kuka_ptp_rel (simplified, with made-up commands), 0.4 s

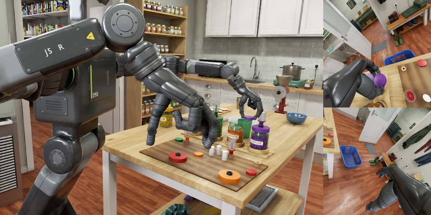R joints 71 82 -49 115 86 -76 18, 416 -363 315, 0 0 -100, 97 26 0, 91, tips 15 -6 124, 24 100 125, 6 100 125, -10 41 66, -21 39 60. L joints 90 57 -92 75 82 -52 15, 601 386 200, 0 0 -100, -99 11 0, 35, tips 15 -21 124, 24 -71 125, 6 -69 125, -10 -43 56, -22 -42 51. Torso joints 385. Base. Camera 497 -830 480, -24 95 -21, 97 25 3

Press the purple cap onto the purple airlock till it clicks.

R: GRIP(91.1)
L: PTP_REL {A1 3.16, A2 -9.50, A3 3.63, A4 -25.33, A5 3.22, A6 -5.30, A7 -8.35}
L: GRIP(19.7)
L: SET_thumb({thumb_x 0.0, thumb_y -1.9, thumb_z -0.2})
L: SET_index({index_x -0.3, index_y 1.9, index_z -0.4})
L: SET_middle({middle_x 0.0, middle_y 1.2, middle_z -0.4})
